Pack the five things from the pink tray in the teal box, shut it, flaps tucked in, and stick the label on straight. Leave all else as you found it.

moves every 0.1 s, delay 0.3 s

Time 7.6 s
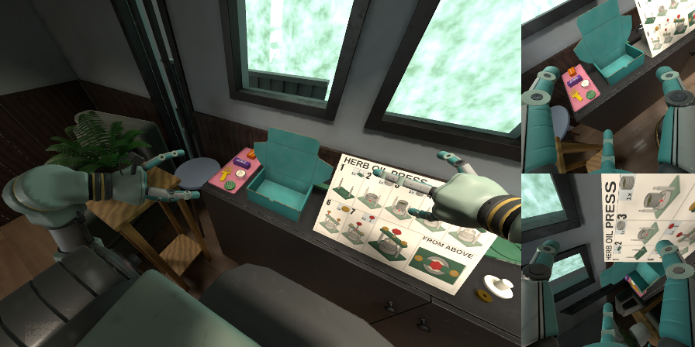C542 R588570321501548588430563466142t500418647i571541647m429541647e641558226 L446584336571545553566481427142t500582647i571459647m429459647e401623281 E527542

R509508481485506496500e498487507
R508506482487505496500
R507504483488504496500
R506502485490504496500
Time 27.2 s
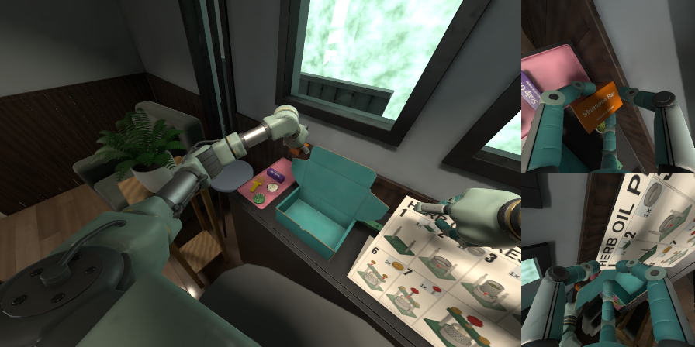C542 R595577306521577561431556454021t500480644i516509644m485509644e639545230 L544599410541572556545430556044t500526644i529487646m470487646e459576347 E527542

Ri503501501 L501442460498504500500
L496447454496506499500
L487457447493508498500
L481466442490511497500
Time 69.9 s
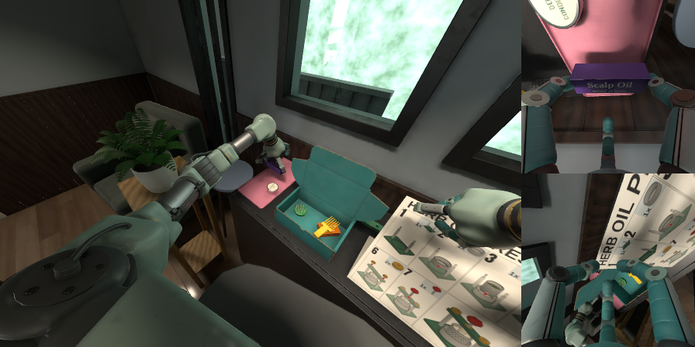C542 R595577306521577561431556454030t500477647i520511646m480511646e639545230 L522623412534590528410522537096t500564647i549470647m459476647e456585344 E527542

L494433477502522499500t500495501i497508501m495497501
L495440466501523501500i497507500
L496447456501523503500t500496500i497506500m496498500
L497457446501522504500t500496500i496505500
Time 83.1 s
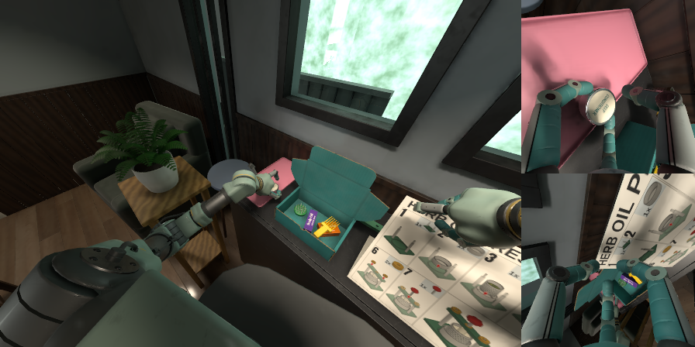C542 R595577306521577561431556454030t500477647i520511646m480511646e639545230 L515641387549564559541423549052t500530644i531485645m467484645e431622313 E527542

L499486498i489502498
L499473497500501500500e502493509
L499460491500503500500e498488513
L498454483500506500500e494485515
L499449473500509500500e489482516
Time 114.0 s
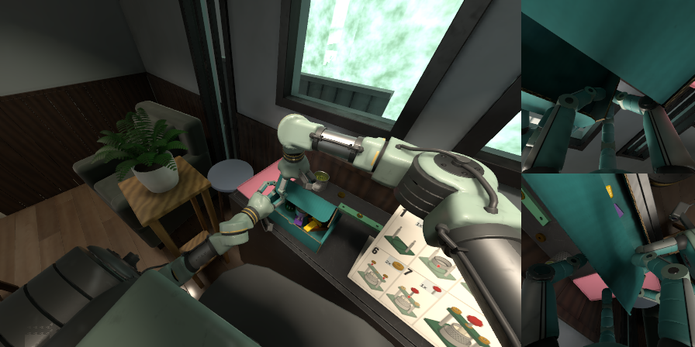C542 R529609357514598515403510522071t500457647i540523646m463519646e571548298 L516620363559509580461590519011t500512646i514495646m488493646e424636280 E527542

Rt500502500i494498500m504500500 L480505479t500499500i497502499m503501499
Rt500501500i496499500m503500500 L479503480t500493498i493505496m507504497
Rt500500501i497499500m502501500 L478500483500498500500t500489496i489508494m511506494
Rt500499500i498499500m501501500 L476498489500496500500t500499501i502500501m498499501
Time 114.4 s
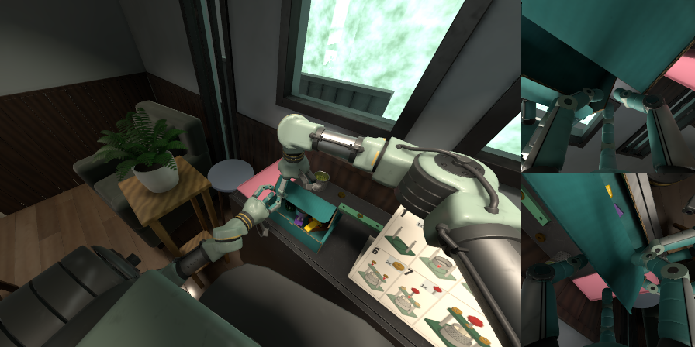C542 R529609356514598516403510522069t500459646i539522646m464519646e571548298 L512621358559509580462591519017t500518647i513491647m487493647e419635275 E527542

L475493499500492500500t500502502
Rt500499500m500502500 L473489509500487500500
R499504496502500498500i498500500 L473486517501484500500
R496508493505500495500 L473485520501483500500
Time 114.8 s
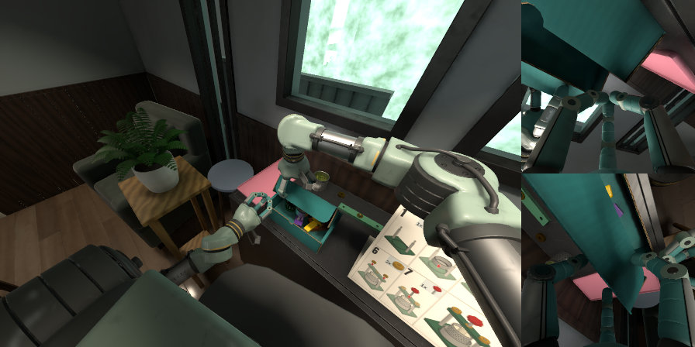C542 R529609357514598516403510522069t500458646i540522646m464519646e571548298 L505622353559509581462591518001t500511644i507496644m494497644e413633267 E527542

R494512491508500493500i498499500m501501500 L480487516500486500500
R493514490510500491500t500501500i497498500m503500500
R493515490510500491500t500502500i495497500
R493516490510500491500m504499500
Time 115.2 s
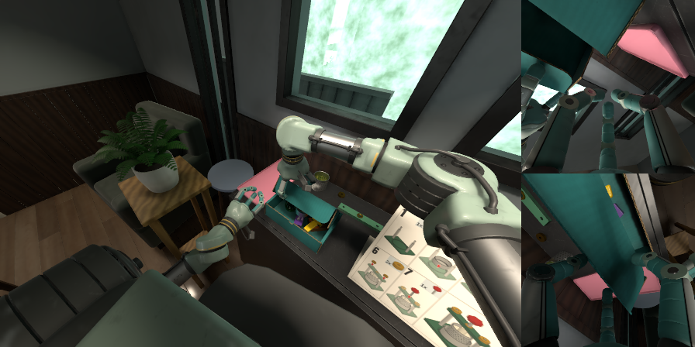C542 R528610356516597518403511523071t500458646i540523646m463519646e571549298 L495619357545508589459591512012t500514647i512493647m488493647e415635264 E527542

R495513493507500493500
Rt500501500i496498500m504500500
Rm503501500
Rt500501500
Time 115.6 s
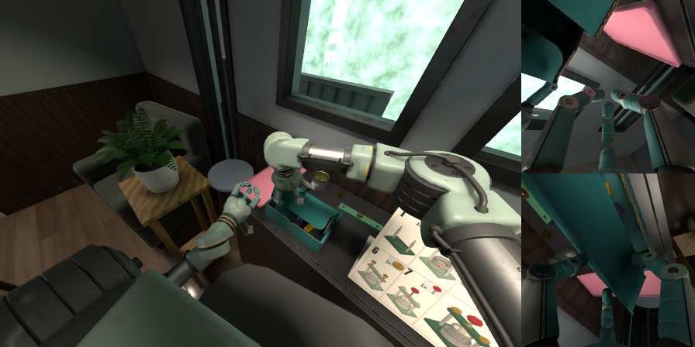C542 R526615353525593528405518524071t500458646i540523647m463519646e570549299 L491617360538509592459591508012t500514647i512493647m488493647e418636264 E527542

hold
L500499499
R501503498501500499500 L500497500501502502500
R499510496503500497500 L499494502501507506500
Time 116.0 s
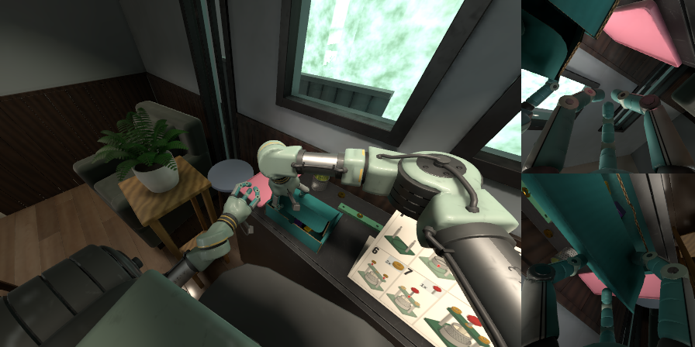C542 R525616353528591531405521525071t500458646i541523647m463518646e568549299 L492617360538509592459591508012t500514647i512493647m488493647e418636264 E527542

R497515494 L498490503501512511500
R497514494498500501500 L497487505500515514500
R498510495493500506500 L497486505500517515500
R499507496489500510500 L498486506500517516500
R499505496487500512500 L499486505501517516500
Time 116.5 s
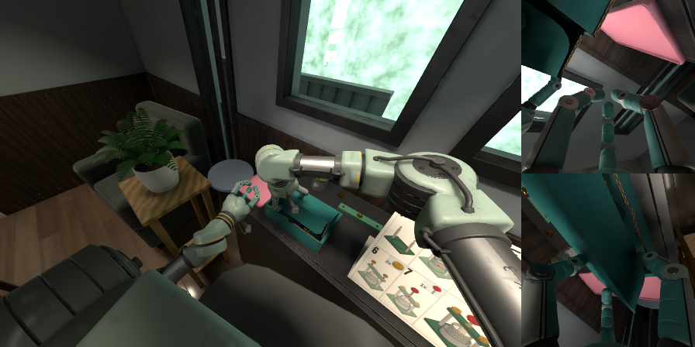C542 R525618352530589534406522525071t500458646i541523647m463519646e567550299 L491616360543510590455588512012t500514647i512493647m488493647e412633269 E527542

R499505496487500512500t500502500i495497499m504501500 L499486505501517516500
R498505496487500512500i497498499 L498486505501517515500
R498506495487500512500 L498486505500517516500
R498506495487500513500t500499500i499500500m501502500 L498486505500517516500
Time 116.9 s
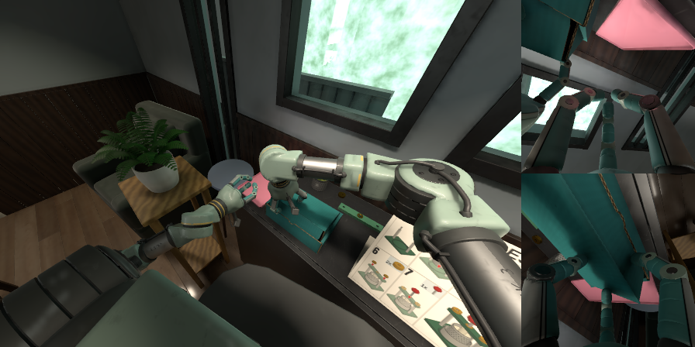C542 R524621351522594525404517524070t500458646i539522647m463518646e569553298 L491612362557519580443579522012t500514647i512493647m488493647e396617285 E527542

R498507495486500513500t500499500 L498485505500517516500
R499507496487500513500 L498485505500517516500
R500507497487500512500 L497485505500517516500
R500507498487500512500 L496486506501517516500
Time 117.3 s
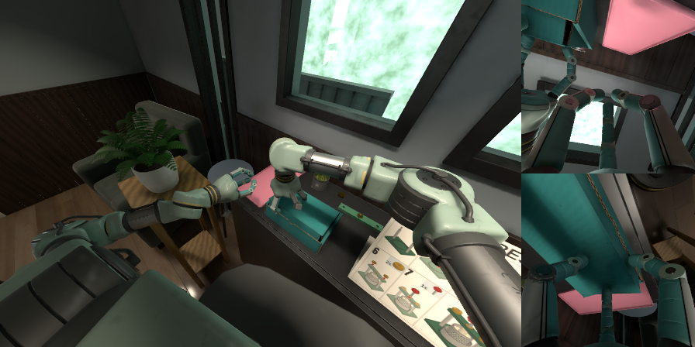C542 R523623349510599511403507522067t500459646i536521646m464518646e571557298 L491608364567530568435568534012t500514647i512493647m488493647e386595300 E527542

R501508498487500512500 L496485506501517515500
R501507498488500511500 L497485506501516515500
R501505498 L498485506500516515500
R500502498496500504500i501500500 L500486504500515513500
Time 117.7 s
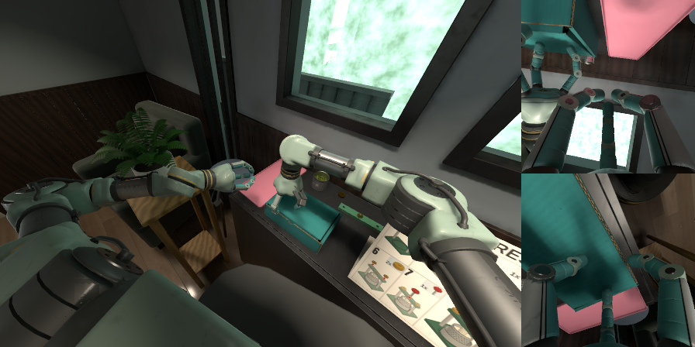C542 R522626348496600496403497522068t500458646i536521646m463519646e571561297 L490605365572543554432555548012t500514647i512493647m488493647e382574309 E527542

L501490501500511509500
hold
hold
hold
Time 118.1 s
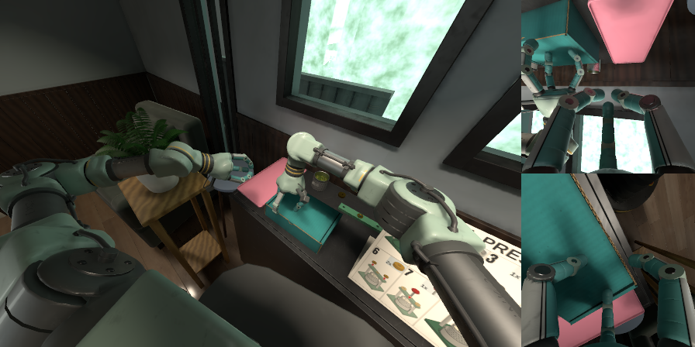C542 R522627348487598486403490523068t500458646i536521646m464520646e569564297 L489601368572555542433543560012t500514647i512493647m488493647e383566313 E527542

hold
hold
hold
hold
L502499499
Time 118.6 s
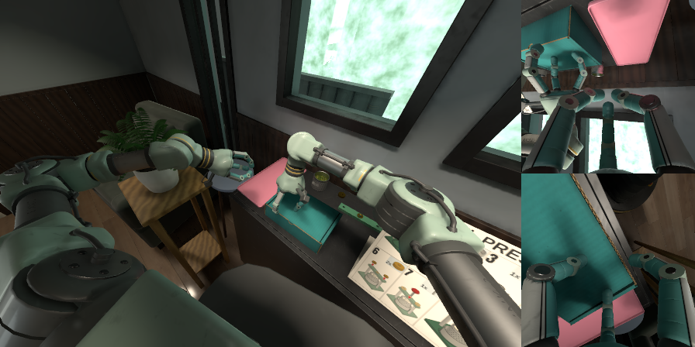C542 R522627348487598486403490523068t500458646i537521646m464520646e569564297 L489600368572558538434541563012t500514647i512493647m488493647e384565314 E527542

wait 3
L500499498
E489500
E465499
E433497
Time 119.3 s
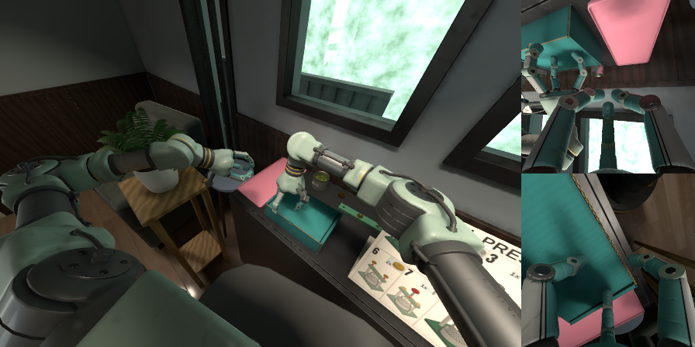C542 R522627348487598486403490523068t500458646i537521646m464520646e569564297 L490600368572558538434541563012t500514647i512493647m488493647e384566314 E527542

E400495
E373494
E356493
E350493
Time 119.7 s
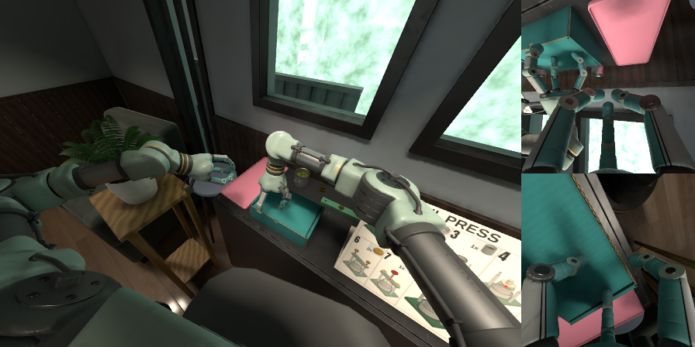C542 R502627350489598484401490506068t500458646i537521646m464520646e556564308 L466600364565558550425541551012t500514647i512493647m488493647e371566293 E518542

E355493
E372494
E399495
E434497
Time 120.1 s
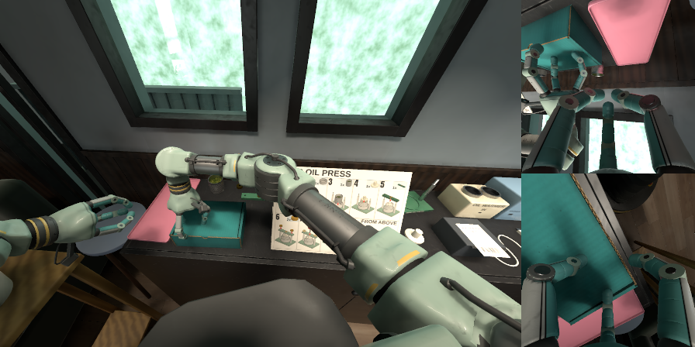C540 R433628329500598481415490448068t500458646i537521646m464520646e502565326 L396601320525558578409541499012t500514647i512493647m488493647e359566208 E483540

hold
hold
hold
hold
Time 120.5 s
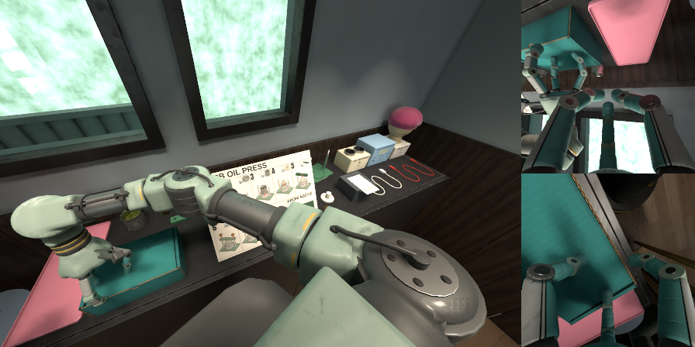C539 R398628292508598483443490418068t500458646i537521646m464520646e463565318 L369601269491558581417541462012t500514647i512493647m488493647e380567151 E459539

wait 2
R503499499t500502500m502500500
R503488499500499500500t500506500i495497500m507497500
R503476500501498500500t500511498i488493497m514493497
R505468503505493502500t500516496i480489494m520489494
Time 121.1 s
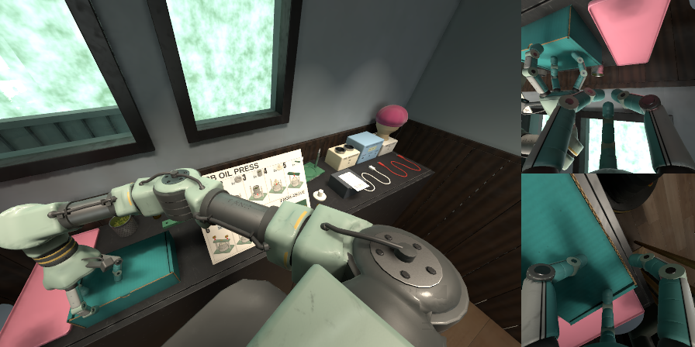C539 R397628289509598483446490416068t500458646i537521646m464520646e460565316 L368601265489558581418541459012t500514647i512493647m488493647e382567148 E457539

R508471504510489503500t500517495i480489493m521488493
R511478505514485504500t500502502i500500503m499501503
R511484506516483504500t500497504i504502505m495503505
R511489506516482504500t500497504i505503505
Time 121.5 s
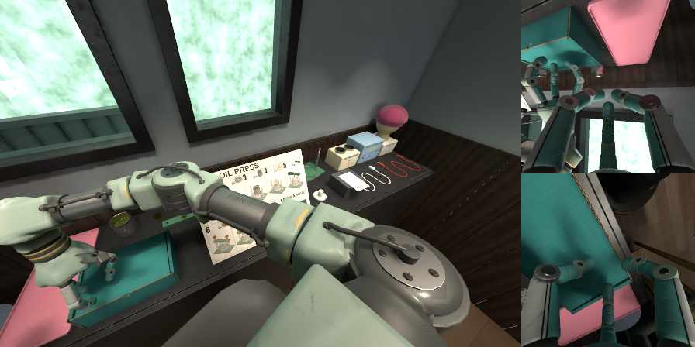C539 R398622290508599486450492414037t500471644i523513643m479512642e461562317 L368601265489558581418541460012t500514647i512493647m488493647e383567148 E457539

R511491506516482505500t500501500i498499500m502499500
R510494504512486504500t500502500i499500501m499500501
R507495503t500504499i495497499m505497499
Rt500501501i501501501m498501501
